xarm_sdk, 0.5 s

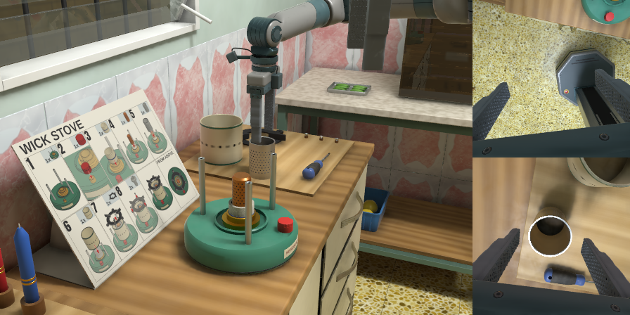R 572 -339 983, 0 0 -100, -31 -95 0, 93. L 436 273 1319, 0 0 -100, 0 -100 0, 128. Base. Camera 563 993 1455, 6 -92 -38, -100 -6 0
right.set_servo_cartesian([572.2, -338.8, 982.7, -180.0, 0.0, -18.1])
right.set_gripper_position(614)
left.set_servo_cartesian([435.6, 272.8, 1318.7, -179.9, 0.1, 0.0])
left.set_gripper_position(850)
base.move(0.0, 0.0, 0.0)

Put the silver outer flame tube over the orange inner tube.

right.set_servo_cartesian([573.0, -337.4, 982.7, -180.0, 0.0, -18.1])
left.set_servo_cartesian([435.6, 272.9, 1318.6, -180.0, 0.1, 0.0])
base.move(-0.1, 0.0, 0.0)
